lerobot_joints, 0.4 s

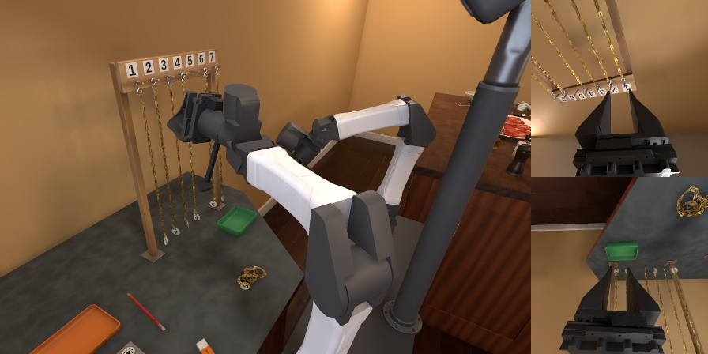R joints 28 -6 114 43 105 31, 362 -164 976, 54 0 -84, 11 99 7, 26. L joints 30 -5 98 -12 112 -15, 510 122 1261, 98 -15 14, 11 97 21, 32. Camera 30 572 1497, 42 -76 -50, -86 -50 4
{"right_j1.pos": 28.1, "right_j2.pos": -6.4, "right_j3.pos": 113.7, "right_j4.pos": 43.0, "right_j5.pos": 104.9, "right_j6.pos": 31.3, "right_grip.pos": 34, "left_j1.pos": 30.4, "left_j2.pos": -4.7, "left_j3.pos": 98.0, "left_j4.pos": -12.0, "left_j5.pos": 111.7, "left_j6.pos": -15.2, "left_grip.pos": 42}

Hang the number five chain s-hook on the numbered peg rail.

{"right_j1.pos": 42.1, "right_j2.pos": 10.3, "right_j3.pos": 109.0, "right_j4.pos": 39.8, "right_j5.pos": 110.2, "right_j6.pos": 46.0, "right_grip.pos": 30, "left_j1.pos": 21.4, "left_j2.pos": -17.1, "left_j3.pos": 103.5, "left_j4.pos": 11.3, "left_j5.pos": 105.5, "left_j6.pos": -10.8, "left_grip.pos": 42}
